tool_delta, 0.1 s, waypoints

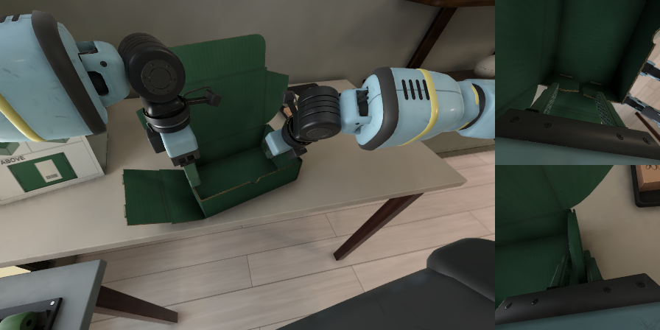R 75 367 380, -23 86 45, 88 -1 47, 25. L -127 312 273, 1 100 2, 46 2 -89, 70. Base. Head -17 48. Camera 393, 0 74 67, 100 0 0

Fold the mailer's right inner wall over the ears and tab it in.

R502505501498499500481 L497500510499499500501 B500500500 E500499
